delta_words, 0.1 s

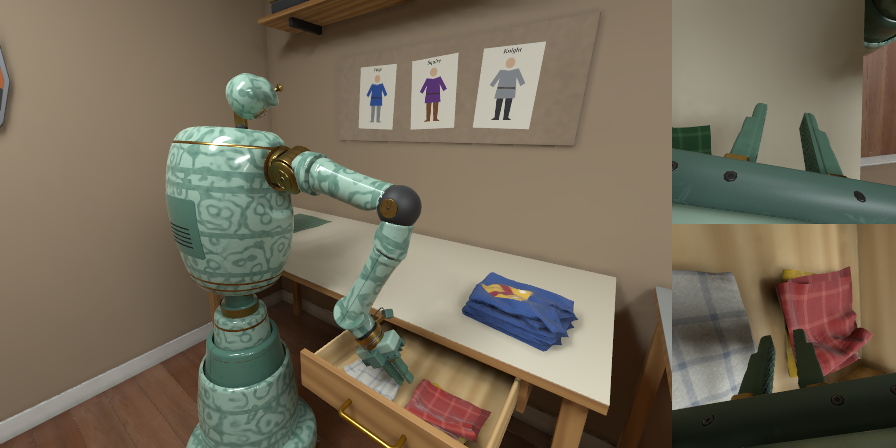R 162 593 648, 61 77 -17, 65 -61 -45, 20. L -285 338 1426, 13 97 -22, -85 0 -52, 35. Base. Camera 1320, 0 29 96, 100 1 0

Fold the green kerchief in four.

R up 3 tipaway 0 L right 0 B500500500
